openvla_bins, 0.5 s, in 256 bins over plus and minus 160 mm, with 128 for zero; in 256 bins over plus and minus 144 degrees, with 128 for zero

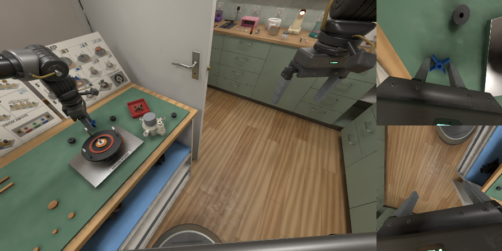R 296 -75 384, 0 67 74, -100 4 -4, 110. L -449 -8 644, 0 67 74, 48 65 -59, 44. Camera 1360, 0 -67 -74

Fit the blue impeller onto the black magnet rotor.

128 128 128 128 128 128 255 128 129 129 128 128 128 101
